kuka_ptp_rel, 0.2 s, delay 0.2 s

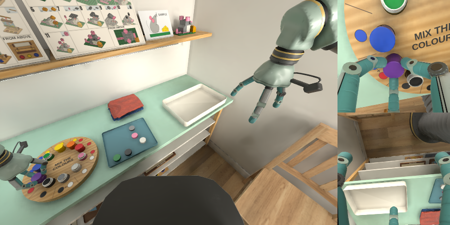R joints 110 56 -82 108 -125 141 91, 423 -305 1114, 0 0 -100, 0 100 0, 142, tips 0 -82 147, 71 41 147, -71 41 147. L joints 76 98 -95 107 -118 84 -55, 286 565 837, 0 0 -100, 75 -66 0, 31, tips 0 22 145, 19 -11 145, -22 -13 146. Torso joints 342. Base. Camera 106 0 1381, 72 -1 -69, -1 -100 0

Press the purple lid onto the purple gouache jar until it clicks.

R: PTP_REL {A1 0.00, A2 -0.08, A3 -0.02, A4 -0.06, A5 -0.01, A6 0.01, A7 0.01}
L: PTP_REL {A1 -0.87, A2 -0.54, A3 -1.52, A4 -0.71, A5 0.58, A6 -2.94, A7 1.07}
L: GRIP(14.6)
L: SET_thumb({thumb_x 0.0, thumb_y -16.5, thumb_z -12.2})
L: SET_index({index_x -19.3, index_y 10.7, index_z -18.2})
L: SET_middle({middle_x 19.3, middle_y 11.6, middle_z -20.2})
